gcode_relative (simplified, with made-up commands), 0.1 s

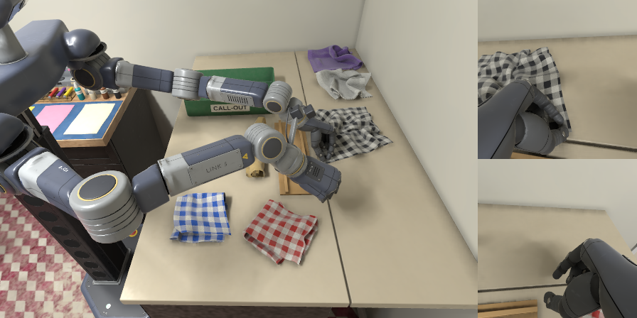R 752 -145 76, 16 41 -90, 91 -42 -3, 11, tips 15 28 124, 15 66 126, 6 44 75, -10 40 67, -21 39 60. L 793 15 14, 17 -41 -90, -89 -45 4, 0, tips 16 -38 124, 16 -58 125, 7 -44 73, -10 -41 65, -21 -39 59. Base. Camera 602 -631 641, -8 71 -70, 100 4 -7

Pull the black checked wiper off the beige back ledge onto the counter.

T2 G91 G1 X-1.0 Y-3.1 Z1.0 A0.0 B0.0 C0.0 S0.4
